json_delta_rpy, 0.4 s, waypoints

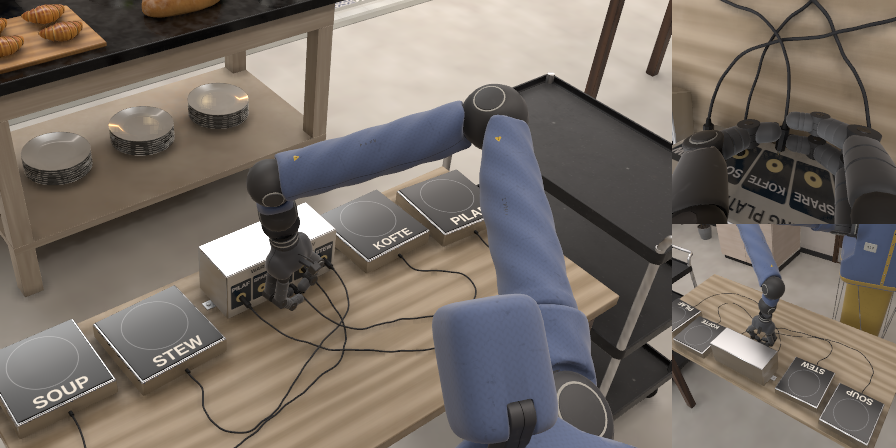R 737 -456 49, -5 -22 -97, 7 97 -23, 5, tips 0 -15 157, 15 12 160, -15 13 160. Camera -129 580 1371, 46 -62 -64, -76 -64 6

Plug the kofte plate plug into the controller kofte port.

{"arm": {"position": {"x": 6.6, "y": -1.2, "z": -4.6}, "rotation": {"roll": 0.1, "pitch": -0.4, "yaw": 0.1}, "grip": 0.00, "thumb": {"thumb_x": 0.0, "thumb_y": 10.5, "thumb_z": -6.0}, "index": {"index_x": 0.0, "index_y": -9.2, "index_z": -4.8}, "middle": {"middle_x": 0.0, "middle_y": -9.8, "middle_z": -5.0}}}
